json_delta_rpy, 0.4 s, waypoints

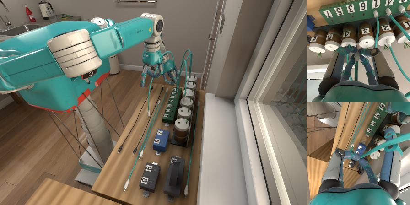R 444 21 313, -2 2 -100, 94 -33 -2, 0, tips 0 -6 112, 75 0 122, 0 8 112, -76 0 122. L 517 170 205, 48 -4 -88, -50 81 -30, 7, tips 0 8 122, 13 0 122, 0 -12 122, -7 0 121. Base. Camera 628 -539 672, -24 72 -66, 96 29 -4

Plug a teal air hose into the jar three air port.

{"right": {"position": {"x": 17.8, "y": 16.9, "z": -50.9}, "rotation": {"roll": 1.0, "pitch": 0.2, "yaw": -1.2}, "thumb": {"thumb_x": 0.0, "thumb_y": 8.1, "thumb_z": -6.7}, "index": {"index_x": 0.4, "index_y": 0.0, "index_z": -0.2}, "middle": {"middle_x": 0.0, "middle_y": -13.5, "middle_z": -10.0}, "ring": {"ring_x": 0.1, "ring_y": 0.0, "ring_z": 0.1}}, "left": {"position": {"x": 57.8, "y": 27.7, "z": -14.9}, "rotation": {"roll": -0.3, "pitch": 5.2, "yaw": -0.4}, "grip": 0.00, "thumb": {"thumb_x": 0.0, "thumb_y": -19.0, "thumb_z": -13.0}, "index": {"index_x": -29.0, "index_y": 0.0, "index_z": -21.0}, "middle": {"middle_x": 0.0, "middle_y": 28.0, "middle_z": -20.0}, "ring": {"ring_x": 25.0, "ring_y": 0.0, "ring_z": -20.0}}, "base": {"forward": 0.1, "left": 0.0, "turn_left": 0.0}}
